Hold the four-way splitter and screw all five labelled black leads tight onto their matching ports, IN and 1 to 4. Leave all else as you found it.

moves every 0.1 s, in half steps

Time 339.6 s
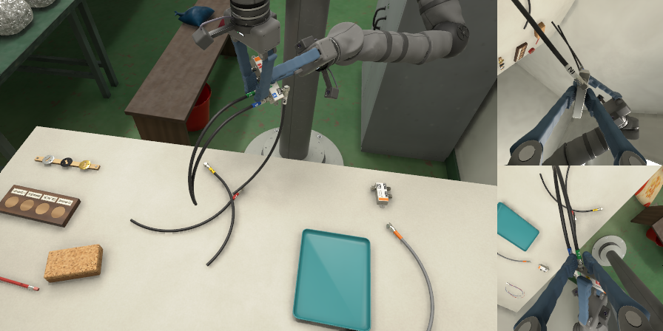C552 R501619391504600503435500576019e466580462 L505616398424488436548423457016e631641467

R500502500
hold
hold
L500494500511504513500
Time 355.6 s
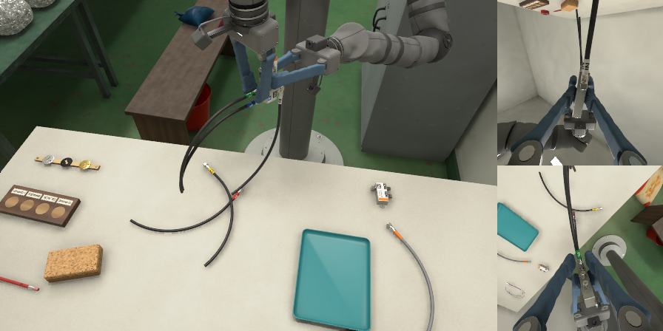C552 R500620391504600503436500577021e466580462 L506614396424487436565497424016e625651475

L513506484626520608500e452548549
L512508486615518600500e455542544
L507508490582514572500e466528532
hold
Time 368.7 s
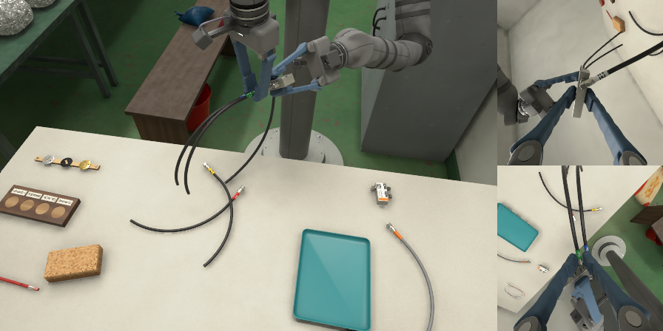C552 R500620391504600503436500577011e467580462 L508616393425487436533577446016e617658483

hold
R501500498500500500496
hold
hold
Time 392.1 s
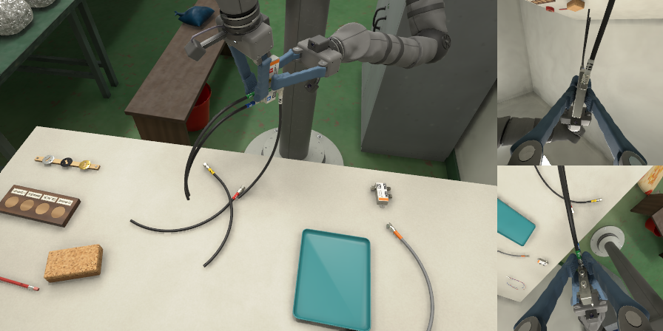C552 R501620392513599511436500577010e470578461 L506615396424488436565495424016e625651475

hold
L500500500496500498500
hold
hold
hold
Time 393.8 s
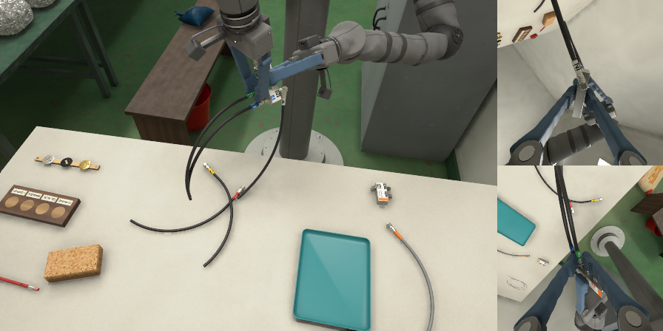C552 R501620392513598511436500577010e470578461 L505615398424488437558444441016e629645470

hold
hold
hold
hold
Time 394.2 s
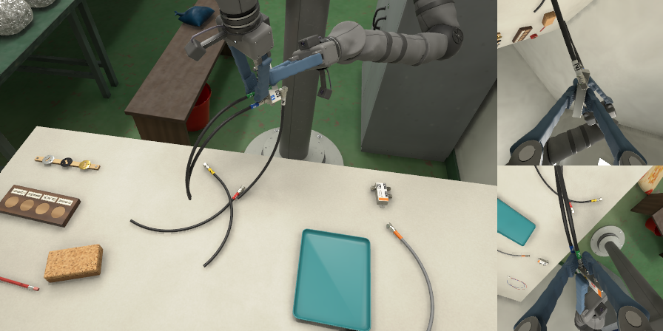C552 R501620392513598511436500577010e470578461 L505615398424488437558444441016e629645470

hold
hold
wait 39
R499502502500500500512
hold
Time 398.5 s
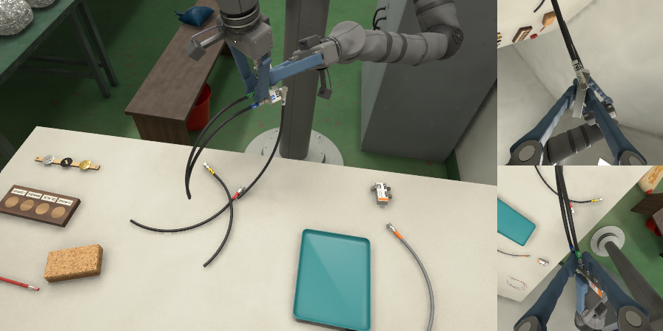C552 R501620392513598511436500577010e470578461 L505615398424488437558444441016e629645470

hold
hold
L501498498
hold
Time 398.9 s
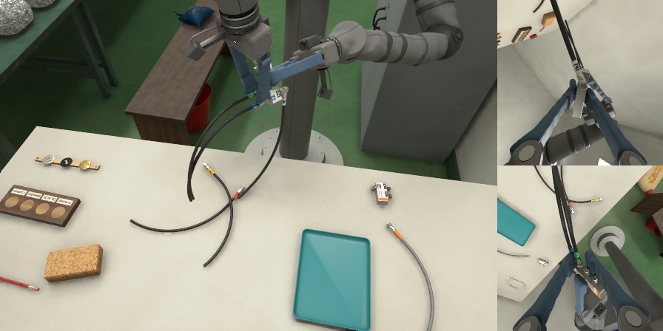C552 R501620392513598511436500577022e470579462 L505615398424488436558443441016e629645470

hold
hold
hold
R500498500500498500500 L501498498517504515500
L505496496545508539500
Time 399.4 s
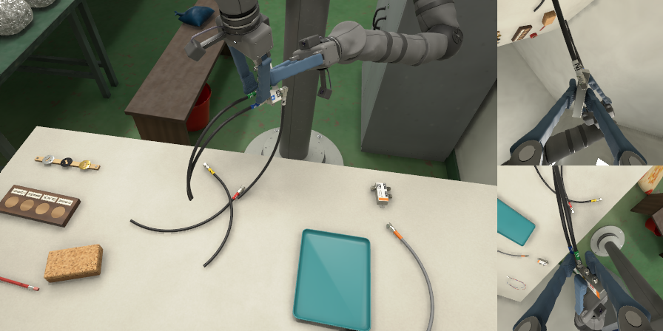C552 R501620392513598511436500577022e470579461 L505615398424488436559447439016e629645470

L509496491573512563500
L510496489591514576500
L511498488596514584500
L511500488598514584500
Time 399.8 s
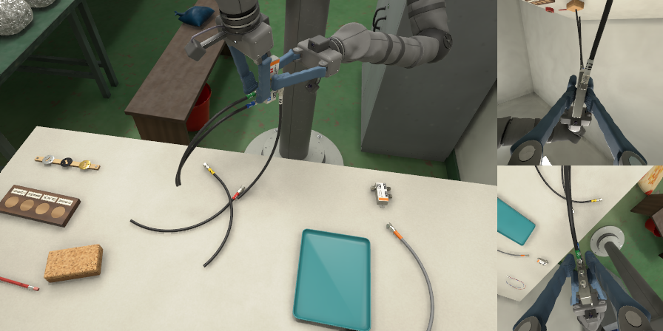C552 R501620392513598511436500577022e470578461 L506615396424488436564504423016e626650475

L508500488580512571500
L506500492553508545500
hold
hold
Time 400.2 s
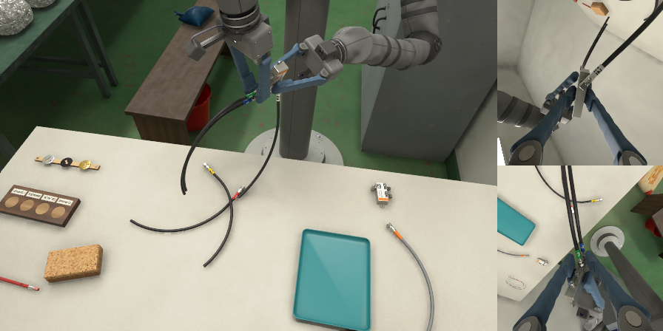C552 R501620392513598511436500577022e470578461 L507615395424488436555541427016e621655479

L500500500503500504500
hold
hold
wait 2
R500500500500500500478
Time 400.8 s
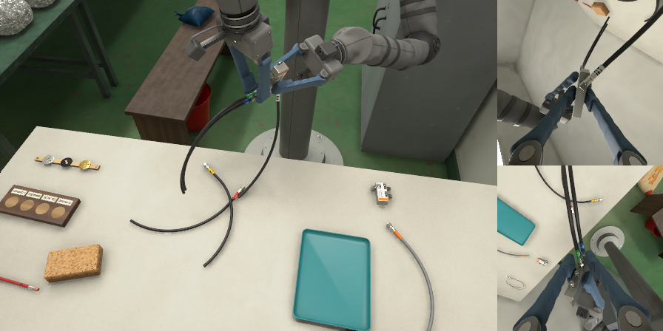C552 R501620392513598511436500577022e470578461 L507615395424488436555542428016e621655479

hold
hold
hold
hold
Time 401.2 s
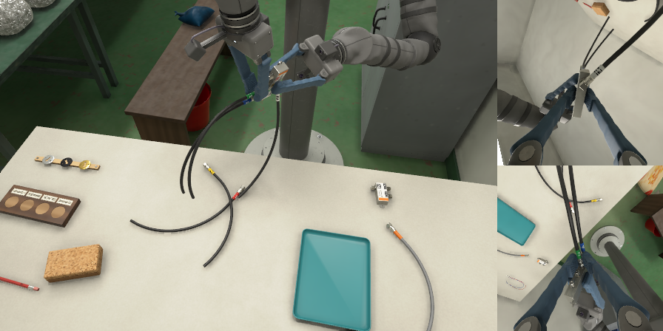C552 R501620392513598511436500577010e470578461 L507615395424488436554542427016e621655479

hold
hold
L499498502489498490500
L497498505473496477500
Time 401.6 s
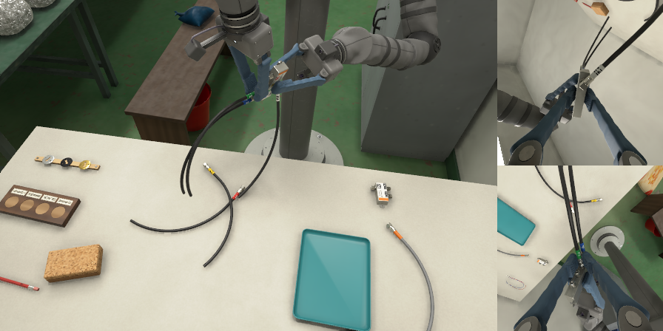C552 R501620392513598511436500577010e470578461 L507615395424488436556540427016e621655479

L496498507460494468500
L495498506452494462500
L495498506451494459500
L495498506450492458500
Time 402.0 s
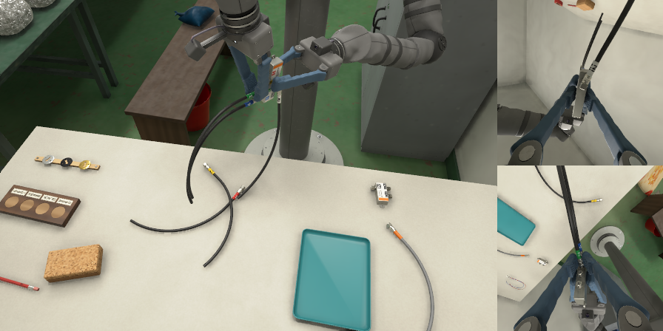C552 R501620392513599511436500577010e470578461 L507615396424488436563510423016e623653477

L497498505460494468500e519478481
L498500504474496480500e513486489
hold
hold
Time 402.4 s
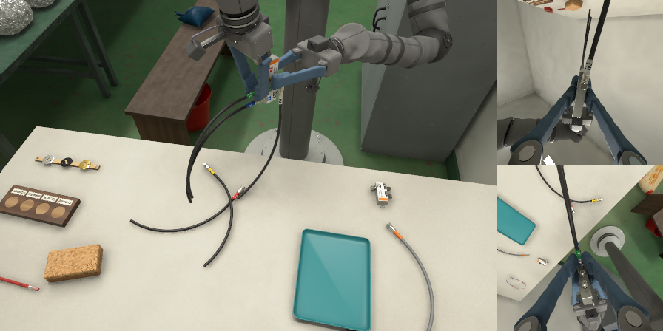C552 R501620392513598511436500576010e470578462 L506615396424487436565492424016e626650474

hold
hold
hold
L499500502484498487500
L498500504470494475500
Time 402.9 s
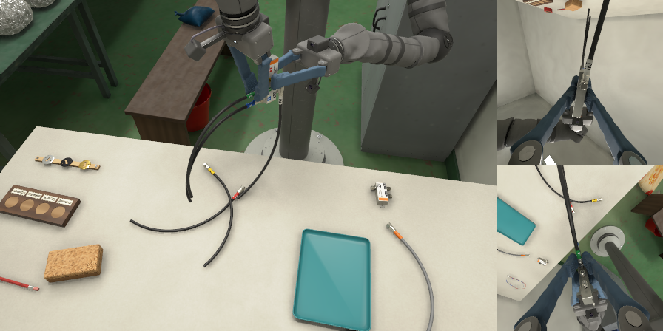C552 R501620392513598511436500577010e470579461 L506615396424487437565491424016e626650474

L497500505456492464500
L495500504455492461500
L498500504464494470500
L499500502
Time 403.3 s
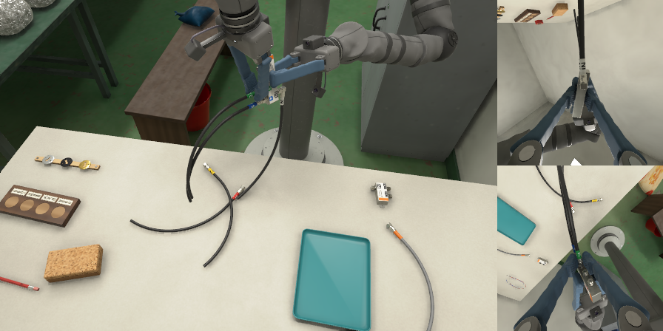C552 R501619392514598511435500576010e470579462 L505615397424488437563464431016e628647472

hold
hold
hold
hold
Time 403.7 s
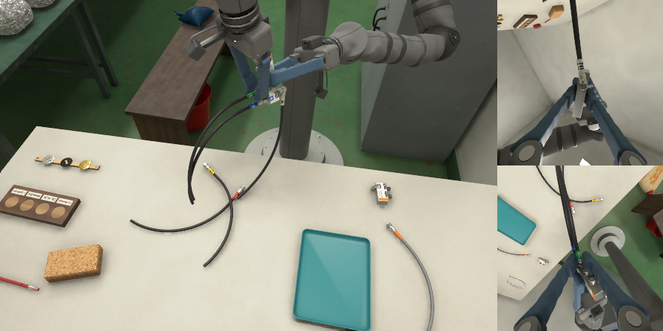C552 R501619392514598511435501576010e470579462 L505615397423487437562459433016e628647471

hold
L500500500495498497500
L499500502481496485500
L498502504467494472500
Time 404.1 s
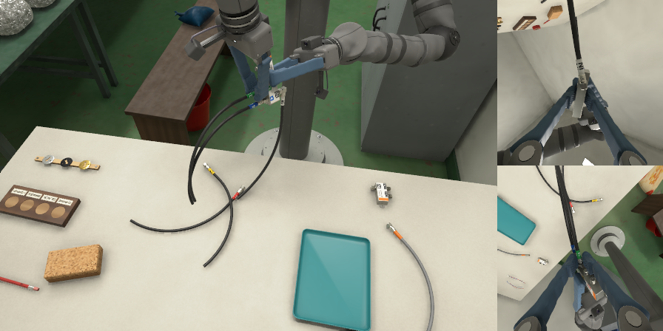C552 R501619392513598511435500576010e470579462 L505615398423487437561454435016e628646471

L498502504467494472500
hold
hold
hold
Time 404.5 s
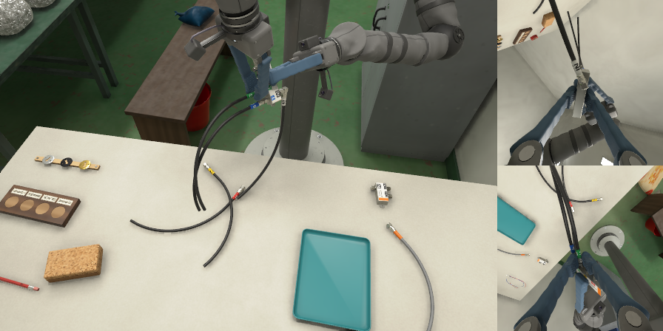C552 R501619392514598511435500576008e470578461 L505616398423488437556441442016e630644470

L501496498
hold
hold
hold
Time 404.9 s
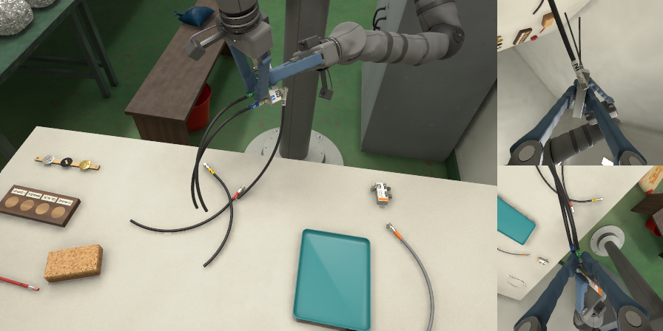C552 R501619392514598511436500576008e470578461 L505616398423488437556441443016e630644470

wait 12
R500500500500500500500
hold
hold
hold
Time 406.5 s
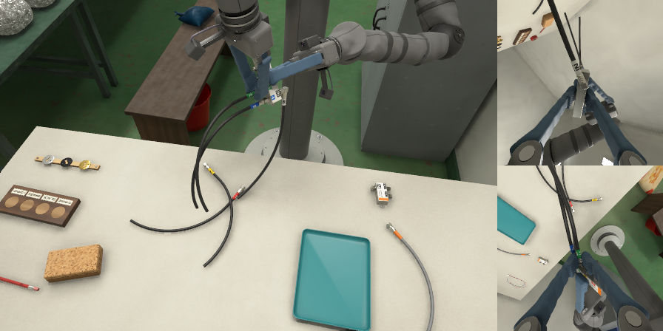C552 R501619392514598511436500576008e470578461 L505615398423488437556440443016e630644469

hold
R500500500
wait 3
R500500500500500500514
hold
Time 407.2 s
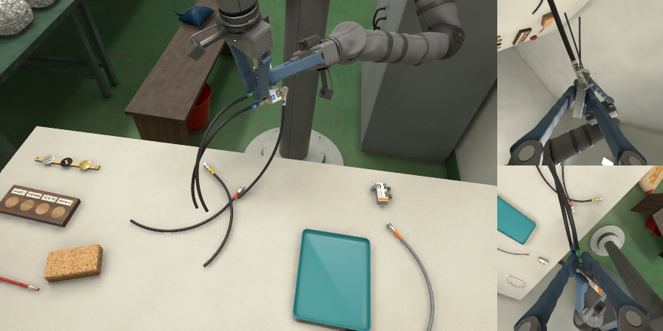C552 R501619392514598512435500576008e471578461 L505615398423488437556441443016e630644470

hold
hold
hold
hold
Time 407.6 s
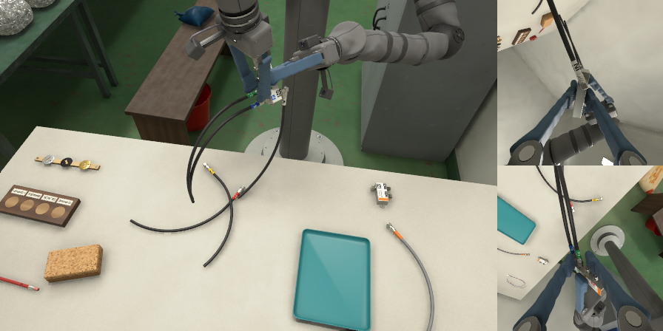C552 R501619392514598511435500576022e471578461 L505615398424488437557441443016e630644470

hold
hold
R500502500 L501500498511502510500
R497506501 L505496496537506533500
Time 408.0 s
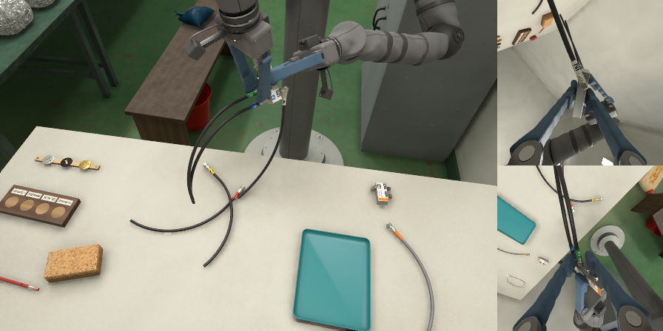C552 R501619391514598511436500576022e471578461 L505615398424488437557441442016e630644470

R497508501 L506496492565510556500
L510494489586514574500
L511496488596514581500
L512498486598514584500
